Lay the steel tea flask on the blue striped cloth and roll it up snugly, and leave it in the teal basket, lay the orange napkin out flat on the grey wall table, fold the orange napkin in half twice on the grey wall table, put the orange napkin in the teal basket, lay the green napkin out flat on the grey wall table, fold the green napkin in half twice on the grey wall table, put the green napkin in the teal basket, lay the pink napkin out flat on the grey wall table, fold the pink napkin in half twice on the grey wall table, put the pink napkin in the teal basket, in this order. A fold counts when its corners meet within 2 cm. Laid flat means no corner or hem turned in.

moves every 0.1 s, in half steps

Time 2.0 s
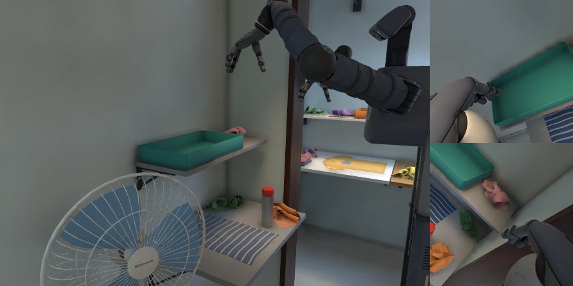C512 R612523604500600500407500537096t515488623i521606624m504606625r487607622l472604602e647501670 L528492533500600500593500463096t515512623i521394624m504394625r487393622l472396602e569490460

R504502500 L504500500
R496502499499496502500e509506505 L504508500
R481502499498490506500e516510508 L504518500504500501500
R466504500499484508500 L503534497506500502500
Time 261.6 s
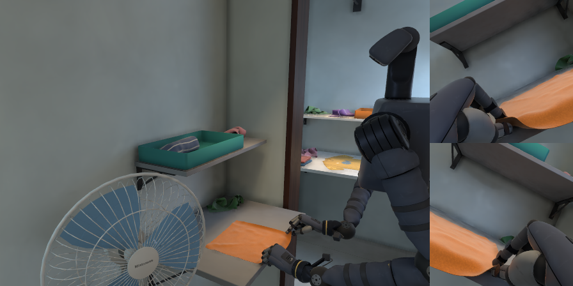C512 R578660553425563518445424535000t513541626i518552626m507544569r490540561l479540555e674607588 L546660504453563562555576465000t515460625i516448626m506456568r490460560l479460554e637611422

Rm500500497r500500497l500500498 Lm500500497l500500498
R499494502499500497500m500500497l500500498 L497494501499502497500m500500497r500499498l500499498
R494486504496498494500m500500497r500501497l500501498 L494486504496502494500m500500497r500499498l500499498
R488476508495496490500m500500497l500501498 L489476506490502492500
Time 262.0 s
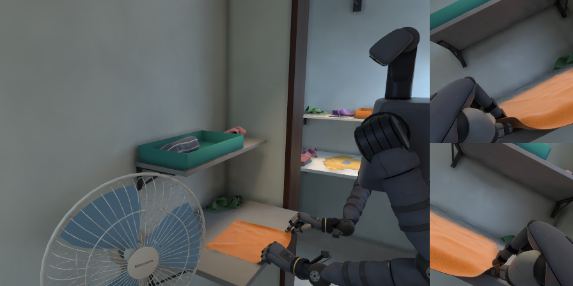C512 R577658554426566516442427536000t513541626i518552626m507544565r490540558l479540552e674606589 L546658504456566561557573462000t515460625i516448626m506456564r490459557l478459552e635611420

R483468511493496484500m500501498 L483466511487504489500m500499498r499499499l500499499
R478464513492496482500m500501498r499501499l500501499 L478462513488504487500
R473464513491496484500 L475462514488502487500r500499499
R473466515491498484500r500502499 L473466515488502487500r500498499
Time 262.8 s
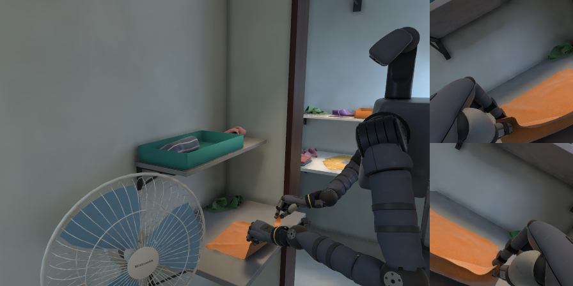C512 R566644561445583505425448540000t513541625i518552626m507545563r490543556l478542551e669596601 L535644511473583549568552448000t515460625i516448626m506455562r490457556l478458551e606610405

R464478520491498484500 L465478519489502485500
R464480520491498484500 L464480520487502484500
R462482522491498484500 L463482522487502484500
R462486522489498483500 L463486522489504485500
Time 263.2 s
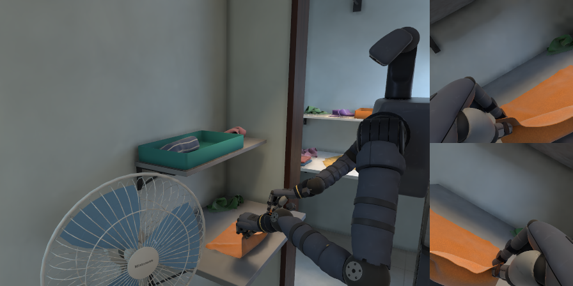C512 R558640565455590498418460542000t513541625i518552626m507545563r490543556l478542551e663591605 L527640515484590541573539443000t515460625i516448626m506455562r490457556l478458551e585607406

R461490523490498481500 L462490522488504487500
R461494523491498484500e457470518 L462494522488502487500
R461498523491498486500 L462498522491502486500
R461504523491498486500 L462504520491500486500
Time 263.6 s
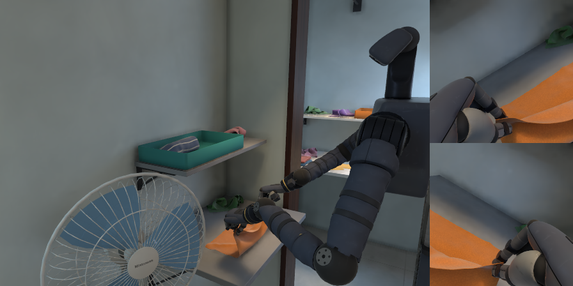C512 R550640570467594491414474543000t513541625i518552626m507545563r490543556l478542551e654585609 L519640519495594533575526439000t515460625i516448626m506455562r490457556l478458551e570604412

R462510522491500486500 L464508520492500486500
R463514522492500488500 L465512523492500486500
R465516523492498488500 L464516520492500486500
R465518523492498486500 L466518521492502486500
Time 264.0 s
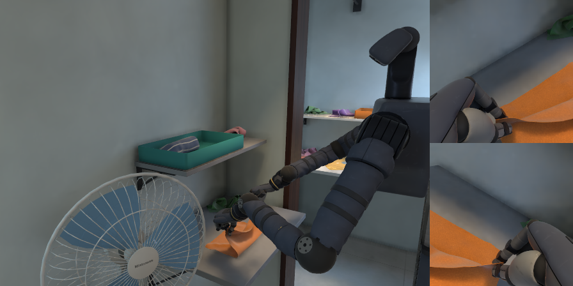C512 R542643575477596484411486544000t513541625i518552626m507545563r490543556l478542551e646582609 L511643524505596528577514438000t515460625i516448626m506455562r490457556l478458551e561602420

R466520521492500488500 L468520522492502488500
R467522519492500488500 L469522520494502489500
R470526521494498489500 L471526519494502489500
R470526521495498492500e462486494 L472528517493500491500
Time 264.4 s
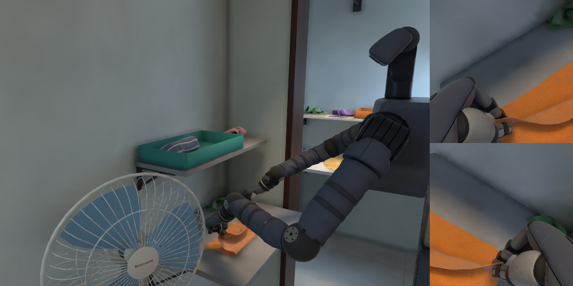C512 R535649579486597478410496544000t513541625i518552626m507545563r490543556l478542551e637580607 L505649528514597522577503436000t515460625i516448626m506455562r490457556l478458551e555600429

R471528519493498491500 L474528518493500491500
R471528519494498489500 L472528517493502491500
R473530520494500489500 L474528518495502490500
R476526517495500492500 L477526515495500492500
